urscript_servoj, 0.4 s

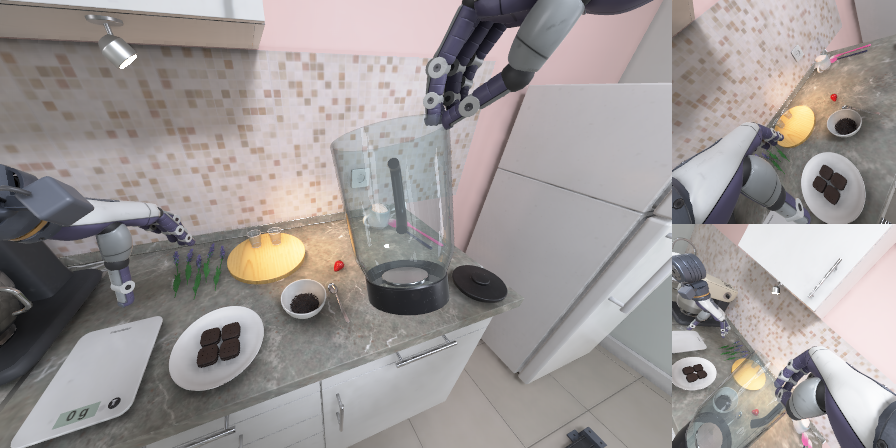R joints 142 57 -78 112 -64 71 -152, 379 -125 1411, 28 26 -92, 67 64 38, 0, tips 16 45 121, 23 57 125, 5 58 126, -12 50 120, -28 58 109. L joints 119 75 -77 133 92 -86 49, 411 252 1206, 10 -2 -99, -98 20 -10, 96, tips 15 12 123, 21 -106 124, 4 -106 125, -13 -107 122, -28 -104 102. Torso joints 699. Base. Head -3 31. Camera 140 -3 1434, 86 -4 -52, -4 -100 0
servoj([2.4716, 1.0001, -1.3696, 1.9519, -1.1158, 1.2411, -2.6577]) # right
rq_move(255) # right
set_thumb([0.016, 0.045, 0.121]) # right
set_index([0.023, 0.057, 0.125]) # right
set_middle([0.005, 0.058, 0.126]) # right
set_ring([-0.012, 0.050, 0.120]) # right
set_little([-0.028, 0.058, 0.109]) # right
servoj([2.0711, 1.3147, -1.3447, 2.3235, 1.5973, -1.4955, 0.8534]) # left
rq_move(0) # left
set_thumb([0.015, 0.012, 0.123]) # left
set_index([0.021, -0.106, 0.124]) # left
set_middle([0.004, -0.106, 0.125]) # left
set_ring([-0.013, -0.107, 0.122]) # left
set_little([-0.028, -0.104, 0.102]) # left
set_torso([0.699])
set_base([0.000, 0.000, 0.0000])
set_head([-0.0447, 0.5427])

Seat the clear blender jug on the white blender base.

servoj([2.4704, 1.0057, -1.3661, 1.9560, -1.1186, 1.2328, -2.6569]) # right
set_thumb([0.021, 0.070, 0.107]) # right
set_index([0.020, 0.038, 0.116]) # right
set_middle([0.005, 0.043, 0.117]) # right
set_ring([-0.012, 0.051, 0.121]) # right
set_little([-0.027, 0.055, 0.109]) # right
servoj([2.0713, 1.3179, -1.3439, 2.3258, 1.5982, -1.4952, 0.8527]) # left
set_base([0.000, 0.000, 0.0002])
